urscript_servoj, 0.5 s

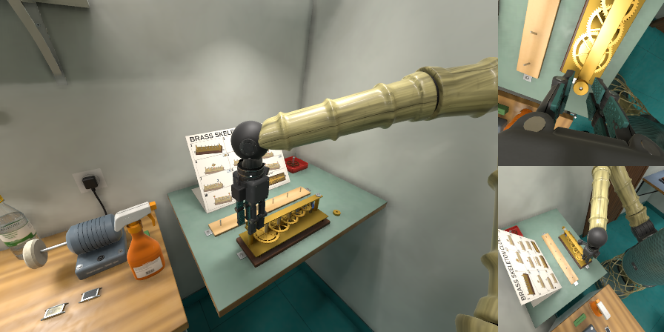R joints 144 43 53 128 -57 -73 133, 530 -137 972, 0 0 -100, -91 -42 0, 33. Torso joints 473. Base. Camera 139 -25 1350, 86 -24 -46, -27 -96 0
servoj([2.5053, 0.7468, 0.9286, 2.2419, -1.0030, -1.2663, 2.3163])
rq_move(179)
set_torso([0.473])
set_base([0.000, 0.000, 0.0000])

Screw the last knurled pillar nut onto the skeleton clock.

servoj([2.5182, 0.8819, 0.9446, 2.2074, -1.0224, -1.3956, 2.0113])
rq_move(163)
set_torso([0.472])
set_base([0.000, 0.000, -0.0004])
